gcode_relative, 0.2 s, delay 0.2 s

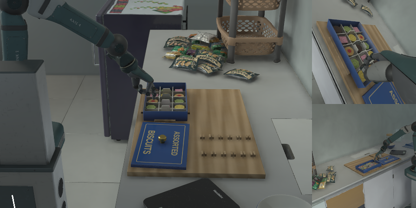R 225 -369 90, -6 14 -99, 37 -92 -15, 0, tips 33 78 95, 29 110 121, 5 41 64. Base. Camera -1228 -470 783, 90 3 -44, 2 -100 -1

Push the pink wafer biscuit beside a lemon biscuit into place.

G91 G1 X2.3 Y3.5 Z-15.5 A0.0 B0.0 C0.5 S0.0
